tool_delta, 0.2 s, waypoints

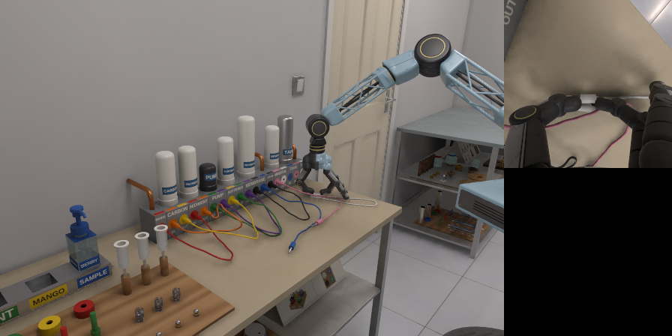R 261 600 1426, 5 100 -1, 98 -5 -18, 21, tips 0 -23 157, 30 111 168, 0 22 159, -30 113 166. Base. Camera 1415, 0 33 95, 100 0 0

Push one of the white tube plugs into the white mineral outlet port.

R500500503500500500485t500505498i500493504m500489496r500492505 B500500500
